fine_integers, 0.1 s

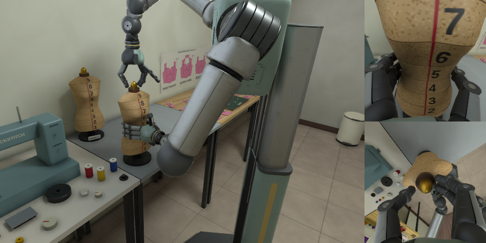R 448 -182 383, 0 0 -100, -87 -49 0, 41, tips 0 -30 145, 23 28 147, 0 29 147, -23 103 129. L 442 -180 186, 74 -67 -4, -67 -74 0, 100, tips 0 62 145, 23 -60 147, 0 -55 148, -23 -60 147. Base. Camera 183 822 674, 4 -91 -41, -100 -7 5
44814,-18246,38296,27099,-15891,-38,4125,0,-3035,14477,2303,2830,14652,0,2860,14682,-2303,10309,12861,44218,-18032,18579,18263,-7089,17621,10008,0,6233,14549,2303,-5988,14733,0,-5545,14772,-2303,-5980,14685,0,0,0

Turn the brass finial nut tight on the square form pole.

44630,-18402,38309,29576,-10582,-58,4097,0,-2994,14468,2303,2776,14644,0,2895,14676,-2303,10387,12879,44254,-18037,18607,18256,-7107,17643,8530,0,2736,14547,2303,-3961,14864,0,-4109,14822,-2303,-3978,14866,2,6,3
